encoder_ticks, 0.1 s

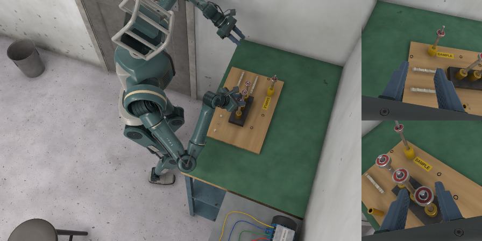R joints 37 36 -31 132 -139 86 27, 471 -114 203, 66 39 -64, 50 -86 0, 39. L joints 75 71 -64 130 63 -57 -142, 487 200 265, 72 -36 -59, -45 -89 -1, 39. Torso joints 421. Base. Camera 291 -1004 1601, -6 49 -87, 100 2 -6
2470,2455,1697,3548,466,3025,2352,39,2899,2852,1321,3530,2761,1398,435,39,421,0,0,2048

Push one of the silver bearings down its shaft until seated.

2519,2452,1709,3556,518,3091,2368,39,2898,2852,1321,3529,2761,1399,435,39,421,0,0,2048
